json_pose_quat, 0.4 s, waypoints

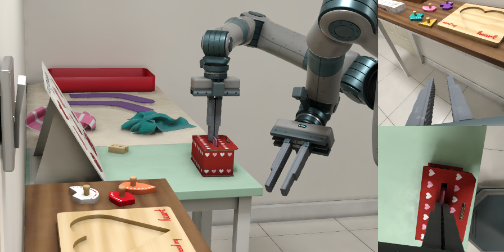R 456 -379 90, 0 0 -100, -99 16 0, 2. L 502 82 105, 65 47 -60, 60 -80 1, 24. Base. Camera 1127 1182 538, -35 -91 -24, -94 35 3
{"right": {"position": [0.456, -0.379, 0.090], "rotation": [0.001, -0.647, 0.762, 0.001], "gripper": 0.002}, "left": {"position": [0.502, 0.082, 0.105], "rotation": [0.138, -0.848, -0.283, -0.426], "gripper": 0.024}, "base": [0.000, 0.000, 0.000]}

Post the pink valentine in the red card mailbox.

{"right": {"position": [0.455, -0.380, 0.090], "gripper": 0.041}}
